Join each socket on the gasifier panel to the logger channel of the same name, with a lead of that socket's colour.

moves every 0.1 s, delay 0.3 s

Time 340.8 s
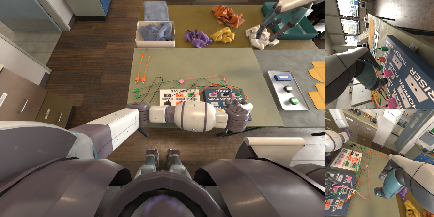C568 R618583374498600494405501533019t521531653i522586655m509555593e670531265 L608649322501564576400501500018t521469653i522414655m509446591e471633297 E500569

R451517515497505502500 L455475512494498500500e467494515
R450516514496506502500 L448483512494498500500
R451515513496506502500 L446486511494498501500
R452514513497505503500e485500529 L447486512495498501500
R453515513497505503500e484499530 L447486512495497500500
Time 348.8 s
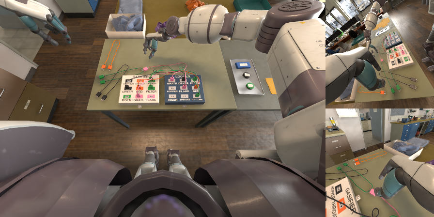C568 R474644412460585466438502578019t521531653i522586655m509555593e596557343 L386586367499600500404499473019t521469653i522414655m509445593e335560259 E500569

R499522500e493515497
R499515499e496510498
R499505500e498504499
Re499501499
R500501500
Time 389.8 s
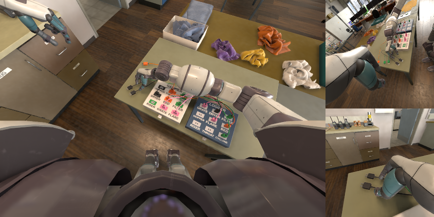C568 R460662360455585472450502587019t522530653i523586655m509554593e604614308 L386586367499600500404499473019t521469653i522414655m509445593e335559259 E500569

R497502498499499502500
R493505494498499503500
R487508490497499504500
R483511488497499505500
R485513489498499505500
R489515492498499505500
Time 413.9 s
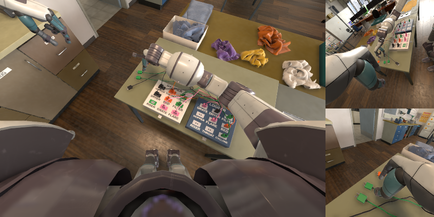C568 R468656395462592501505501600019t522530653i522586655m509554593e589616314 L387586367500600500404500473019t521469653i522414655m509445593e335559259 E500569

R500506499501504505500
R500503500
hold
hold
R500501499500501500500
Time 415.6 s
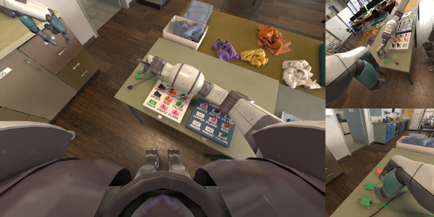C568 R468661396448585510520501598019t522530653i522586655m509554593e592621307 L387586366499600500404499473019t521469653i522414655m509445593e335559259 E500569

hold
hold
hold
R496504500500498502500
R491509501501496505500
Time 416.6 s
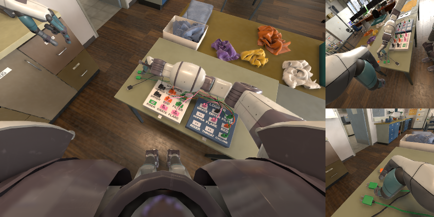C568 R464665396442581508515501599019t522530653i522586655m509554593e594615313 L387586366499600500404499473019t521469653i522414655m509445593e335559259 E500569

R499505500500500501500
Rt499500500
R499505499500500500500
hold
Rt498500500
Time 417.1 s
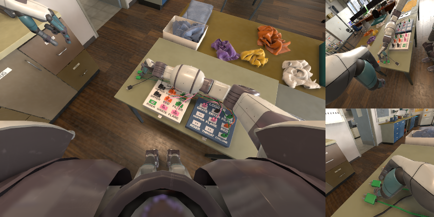C568 R461669397436577505510502599019t522530653i523585655m509554593e593617312 L386586367499600500404499473019t521469653i522414655m509445593e335559259 E500569

hold
hold
R499503500
R499502500t497500500
hold
R499502500
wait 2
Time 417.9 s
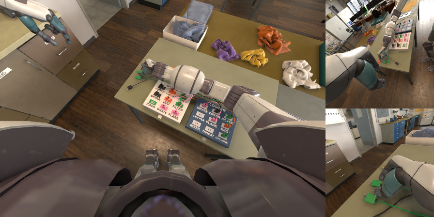C568 R461669396436577505510502599019t522531653i523586655m509554593e594617311 L386586366499600500404499473019t521469653i522414655m509445593e335559259 E500569

Rt499503500i500496500
Rt500505500i501495500
Ri501495500
Rt500505500i501495500
Rt499505500i500495500
Rt499505500i500495500
R500503500t499503499i500497499
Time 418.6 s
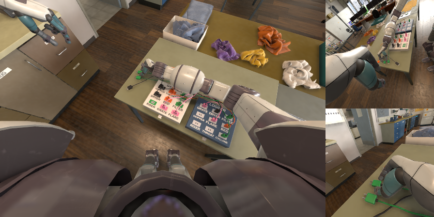C568 R461669396436577505510502599013t522534653i523581655m509554593e594617311 L387586366499600500404499473019t521469653i522414655m509445593e335559259 E500569

Rt499509497i501492497m500500497
Rt500515495i502487495m500499496
Rt499516496i502486496m500500496
Rm500500496
Rm500500496
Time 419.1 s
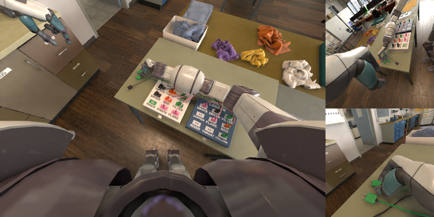C568 R461669396436577505510502599009t523536653i524577654m509554591e594617311 L386586367499600500404499473019t521469653i522414655m509445593e335559259 E500569

Rm500500496
Rm500500496
hold
R500496501500498497500m500500496
R500488503500495493500
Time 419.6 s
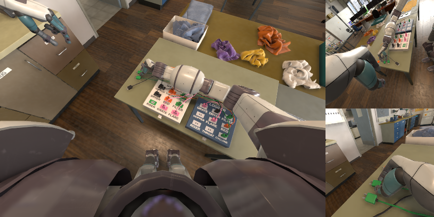C568 R461669396436577505510502599008t523537653i524577655m509554585e594617311 L386586367499600500404499473019t521469653i522414655m509445593e335559259 E500569

R500476505500492489500
R500464505499490486500t502515496m500501498e502457535
R500456504500489485500e501451537
R501453504500488484500
R501454500500488484500
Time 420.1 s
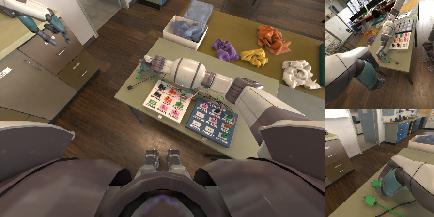C568 R461662397445584500502501600008t520538653i523577655m509554580e594610317 L387586366499600500404499473019t521469653i522414655m509445593e335559259 E500569

R502454496501488485500
R505461486502488485500t503515496m500501500e500460520
R508471476503488485500e504465515
R510481468503488485500e505473509
R510490464504489485500e504480506
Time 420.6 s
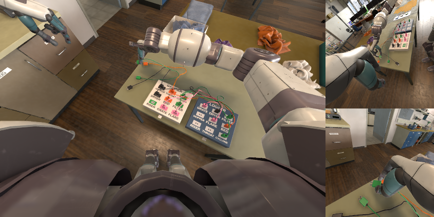C568 R463638396471595493481501598008t520538653i523577655m509555579e593587333 L387586366499600500404499473019t521469653i522414655m509445593e335559259 E500569

R510493462505489486500e503483505
R510497461505488486500e502486505
R510497461505488486500e500486505
R510497460505489486500e498487505
R510497459506489486500t504515496e496487505
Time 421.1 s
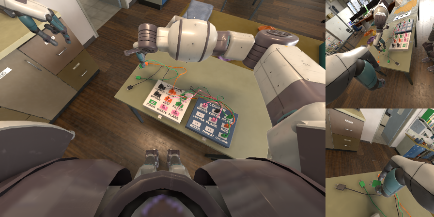C568 R469631379498600499461500592009t521537653i523577655m509556579e596573338 L387586366500600500404499473019t521469653i522414655m509445593e335559259 E500569

R509499457507489487500e494489505
R509498457508489487500e493490505
R510499457508489488500e491492506
R511499457509488488500e488494507
R511500456509488488500e485496507
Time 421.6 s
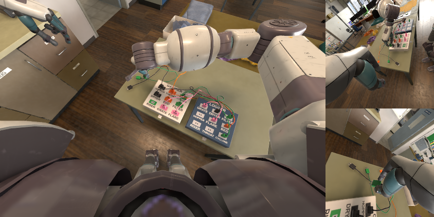C568 R476629358521597514442500582009t523537653i523577655m509556579e595567341 L386586367500600500404500473019t521469653i522414655m509445593e335559259 E500569

R511503456510489489500e481498506
R511510457510489489500e478502506
R508521464510489490500e474509505
R503532477511489490500e472514504
R499538487512489491500e471514502
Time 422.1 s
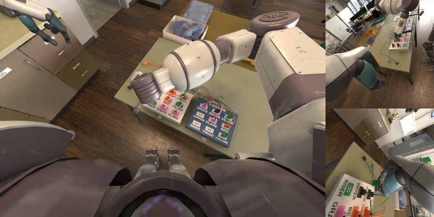C568 R482630335534586538426500567009t523537653i523577655m509556579e589564343 L386586367499600500404499473019t521469653i522414655m509445593e335559259 E500569

R498536491512489491500e474516500
R498528492511490493500e486523495
R499519493508492495500t501512497i502489497e498527491
R500510496505495497500t501511497i501490497e505523491
R500504498503497499500t501506498i501495498e507516493
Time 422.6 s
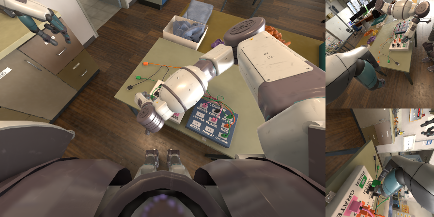C568 R483646326537568563414501550009t523537653i523577655m509556579e575570345 L387586367499600500404499473019t521469653i522414655m509445593e335559259 E500569

R500502499e506510495
Ri501494499
hold
hold
hold
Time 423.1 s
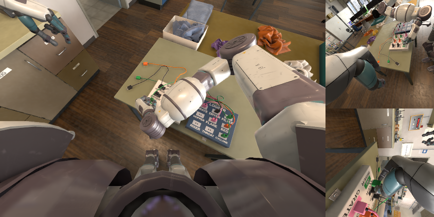C568 R483650325535562570410500544010t523537653i524578654m509556579e576581341 L386586366499600500404499473019t521469653i522414655m509445593e335559259 E500569

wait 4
R500499500
hold
hold
hold
R500502500501500499500t500507499i501492498
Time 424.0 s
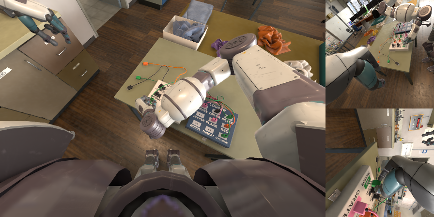C568 R483650325535562570410500544010t523537653i524578655m509556579e576581341 L387586366499600500404499473019t521469653i522414655m509445593e335559259 E500569

R500504498502499499500e503509495
R500505497502498500500e507513492
R501505498t500507498e508513492
R501504500e508512493
R500504501e508512492
R500503501501500500500e506509494
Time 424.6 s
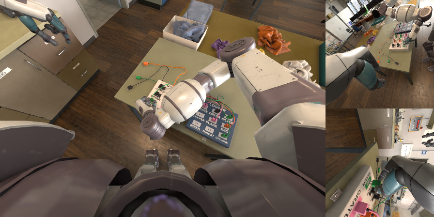C568 R483651325535561571410500543010t523537653i523578655m509556579e578584339 L387586367500600500404500473019t521469653i522414655m509445593e335559259 E500569

R500501500
hold
hold
hold
R500501500
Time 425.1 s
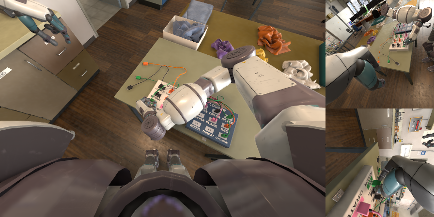C568 R483652325534560572410500543009t523537653i523578655m509556579e581589336 L387586366499600500404499473019t521469653i522414655m509445593e335559259 E500569

hold
R500502500
R500502500500501501500
R501503500e505507495
R501504500501501501500e508512492
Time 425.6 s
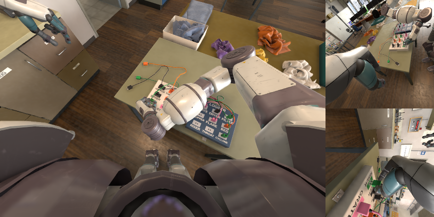C568 R483653325534560572410500543009t523537653i523578655m509556579e581589336 L387586366499600500404499473019t521469653i522414655m509445593e335559259 E500569

R501506500501501502500t500508498i501490497e509514490
R501506501t501510498i502489497e509513490
R502506501501501501500t501512497i502487496
R502506501501501501500t502514496i502485495
R501505501t503515496i503483495
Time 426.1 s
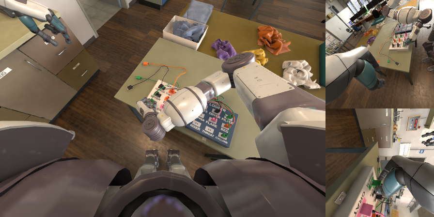C568 R483654325534560572410497545009t522537653i523578655m509556579e583594333 L387586366500600500404499473019t521469653i522414655m509445593e335559259 E500569

Rt503515496
hold
R501503501t503515496i503482494
hold
hold
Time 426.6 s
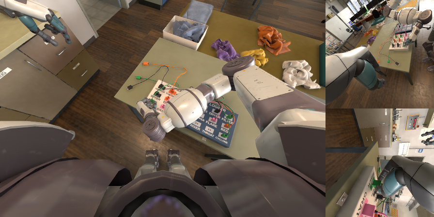C568 R484655325534560573411495546008t521538653i524578655m509556579e584596331 L387586366499600500404499473019t521469653i522414655m509445593e335559259 E500569

R501505501500501501500e505506495
R502507501500501502500e508511490
Re509512489
R502505501500500500500e508510490
hold
R502505501t506515496i503483495
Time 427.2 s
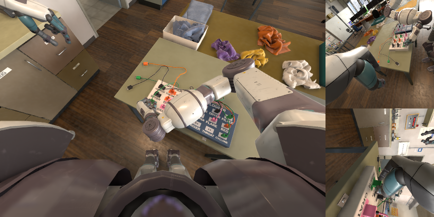C568 R484656325534560572412494546008t520538653i523578655m509556579e586598329 L387586366500600500404500473019t521469653i522414655m509445593e335559259 E500569

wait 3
R501504501t503507499i501491498
R501502501t500499500i500499500
R501501501i500501500
R500498501499500500500
R500488501495501502500t500499500
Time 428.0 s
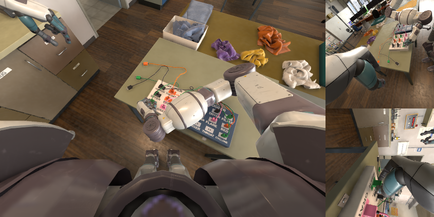C568 R484656325534560573412493546008t520539653i523578655m509556579e588601327 L387586367499600500404499473019t521469653i522414655m509445593e335559259 E500569

R500477502490502505500i500501500
R499463502486503507500t500495500i499505500m500500501e516483505
R494454500484503508500t501495500m500501504e511481508
R479458496483502509500t501496500m500498509e495490508
R464469492483502509500m500498509e477502508
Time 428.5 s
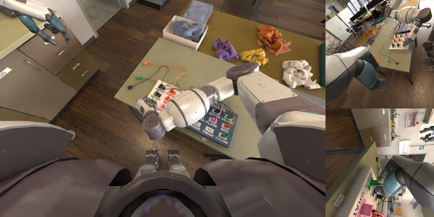C568 R484652325533566567413494548011t520537653i523580655m509556579e591599327 L387586366500600500404500473019t521469653i522414655m509445593e335559259 E500569

R454480489483503509500t501499501m500500505e465512505
R450488488484503509500m500500503e462516501
R450492487484503510500m500500503e463518498
R451493487484503510500m500500503e464519496
R451493487485503511500m500500503e466519493
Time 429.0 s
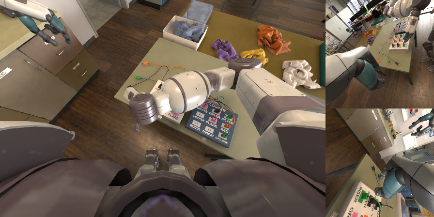C568 R472634322524587544415496553018t521532653i522585655m509554588e584596331 L386586366499600500404499473019t521469653i522414655m509445593e335559259 E500569

R450494488485502511500e467518491
R450495488485502511500e469519489
R450495487485503511500e469520487
R450495487485503512500e470520484
R451495487485503512500e471520483
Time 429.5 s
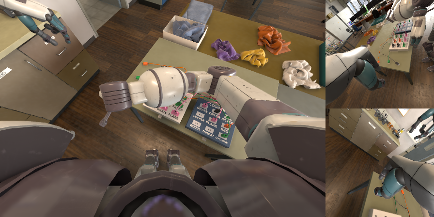C568 R441630312507599511419499559019t521531654i522585655m509554593e564606328 L386586366499600500404499473019t521469653i522414655m509445593e335559259 E500569

R451497487485503512500e472520481
R452499487485503512500e474521479
R458503489486503513500e484517482
R466508491486503513500e496509491
R479510495489502511500e505508493
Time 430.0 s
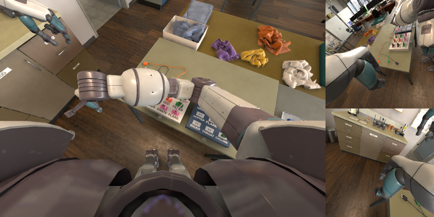C568 R413626304487597482423502564019t521531654i522585655m509554593e546616320 L387586366499600500404499473019t521469653i522414655m509445593e335559259 E500569

R490511498491502508500e509511489
R497509499495501505500e508511489
R499504500498500503500e505506495
R500503500e503503498
Re501501499
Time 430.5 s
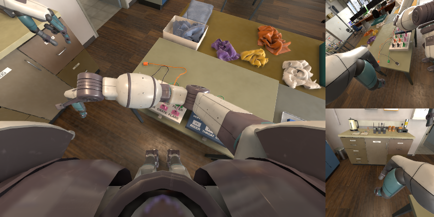C568 R397629299468586461425503567019t521531654i522585655m509554593e542622314 L387586366499600500404499473019t521469653i522414655m509445593e335559259 E500569

hold
hold
hold
hold
hold
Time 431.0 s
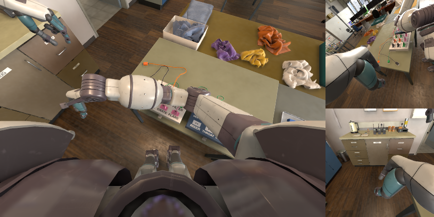C568 R396630299466585459425502566019t521531654i522585655m509554593e543623312 L386586366499600500404500473019t521469653i522414655m509445593e335559259 E500569

B499501495
B498502486
B496504475
B494506466
B492507457
B491508448
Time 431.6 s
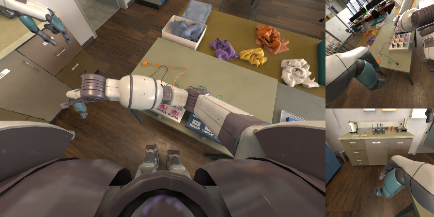C568 R397630299466585459425502567019t521531654i522585655m509554593e544623313 L387586366500600500404500473019t521469653i522414655m509445593e335559259 E500569

B490509440
B489511434
B488512429
B488513425
B487513422
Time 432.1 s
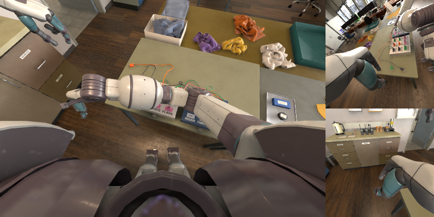C568 R397630299466585459425502567019t521531654i522585655m509554593e544623313 L387586366500600500404500473019t521469653i522414655m509445593e335559259 E500569

B487513420
B487513420
B487513421
B487513423
B488512427
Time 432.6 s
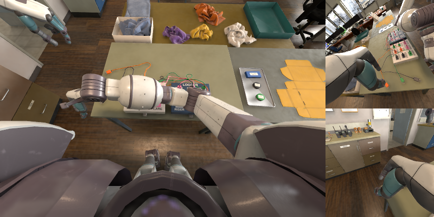C568 R397630299466585459425502566019t521531654i522585655m509554593e544623313 L387586366499600500404499473019t521469653i522414655m509445593e335559259 E500569

B489511432
B490510438
B491509444
B492508452
B493506461
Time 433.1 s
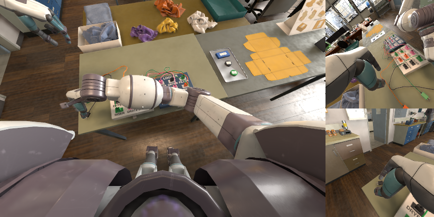C568 R397630299466585459425502566019t521531654i522585655m509554593e545623311 L387586366499600500404499473019t521469653i522414655m509445593e336559263 E500569

B495505471
B497503481
B499501491
hold
hold
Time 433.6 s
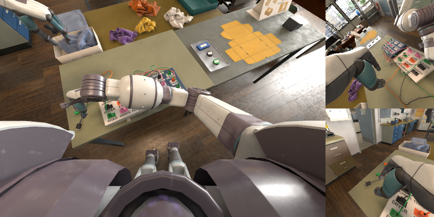C568 R397630299466585459425502566019t521531654i522585655m509554593e544623312 L387586366499600500404499473019t521469653i522414655m509445593e335559259 E500569

hold
R492501504
R483503509e489487512
R473505515e484468529
R464507521e477454538
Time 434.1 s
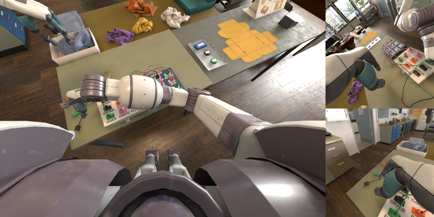C568 R396630299466585459425502567019t521531654i522585655m509554593e543623312 L386586366499600500404499473019t521469653i522414655m509445593e335559259 E500569

R460509525e471459529
R459512524500501500500e468476511
R462520521e469492497
R466528518e472501490
R475538514501501501500e480509487
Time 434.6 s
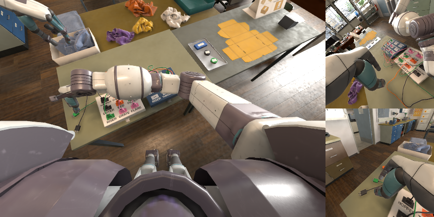C568 R381633307467585459425503566019t521531654i522585655m509554593e532607325 L387586366499600500404499473019t521469653i522414655m509445593e335559259 E500569

R483543510e487513485
R491542506e493514486
R495536503e496512487
R498526501e498510490
R499515500e499507494
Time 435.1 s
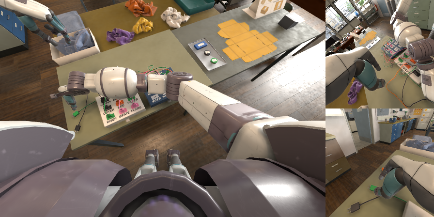C568 R365650316466585459426503567019t521531654i522585655m509554593e519607321 L387586366499600500404499473019t521469653i522414655m509445593e335559259 E500569

R500508500e500504497
R500504500e500502499
hold
hold
hold
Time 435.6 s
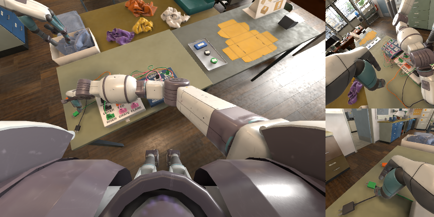C568 R363662317466585460426502567019t521531654i522585655m509554593e517611317 L387586366499600500404499473019t521469653i522414655m509445593e335559259 E500569

R494508495497501503500
R488516490494502506500
R489518490494502507500
R493515494495502506500
R497510497497501504500
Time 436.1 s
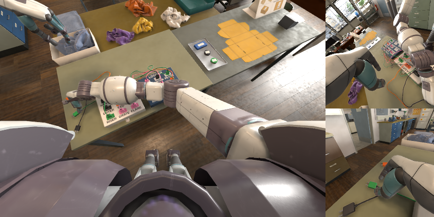C568 R362664315463583458427502568019t521531654i522585655m509554593e517612316 L386586366499600500404499473019t521469653i522414655m509445593e335559259 E500569

R499504498
R500504499
R500504499499501500500t499499500i500501500
Rt498498499
hold
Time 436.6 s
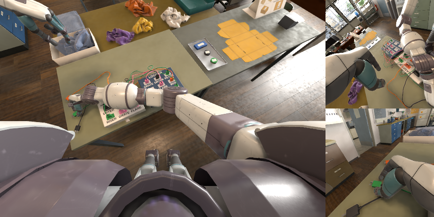C568 R358669313456577453428501569018t522531654i522585655m509554593e516618310 L386586366499600500404499473019t521469653i522414655m509445593e335559259 E500569

hold
R500503500
Ri500498500
Rt499503501i500495500
hold
Ri500494500
Rt499505500i501494500
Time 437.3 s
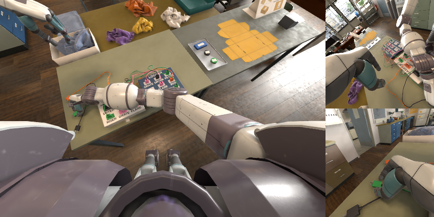C568 R359669313455576453429501570019t522531653i523585655m509554593e516618309 L386586366499600500404499473019t521469653i522414655m509445593e335559259 E500569

R499502500t499506500i501494500
Ri501494500
Rt498504499i500496499
R500503500t499510497i501491497m500500497
Rt500516495i502486495m500499496
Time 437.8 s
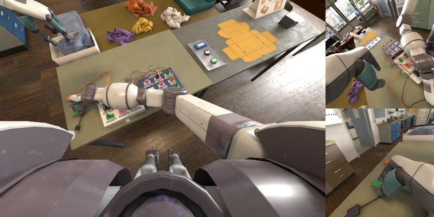C568 R359669313456576453428502570011t523534654i524577655m509554593e516618309 L386586366499600500404499473019t521469653i522414655m509445593e335559259 E500569

Rt500517495i503486495m500499496
Rt500517495i503485495m500500496
Rm500500496
Rm500500496
Rm500500496
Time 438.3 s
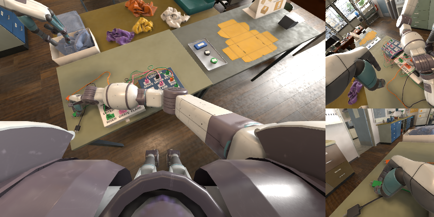C568 R359669313456576453428502570009t523535653i524575655m509554590e516618309 L386586366499600500404499473019t521469653i522414655m509445593e335559259 E500569

R499499500501499499500
R498491501504496497500m500500496
R497480503508493494500t500514497i501487496
R497465503510490492500t501512497i501488496m500501497
R497454503511488491500t502511498i501490497e485457529
